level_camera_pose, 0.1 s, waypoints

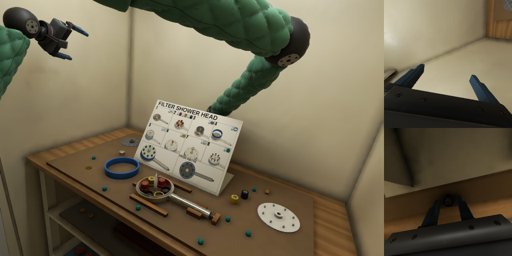R 126 442 935, -8 99 -14, -87 0 49, 40. L -465 13 898, 28 22 93, -58 82 -2, 110. Base. Camera 486, 4 32 95, 99 -12 0
R531611484492599486413500549040 L384503475528522593442582498110 B500500500

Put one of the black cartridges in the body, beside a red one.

R532611484493599487412500548021
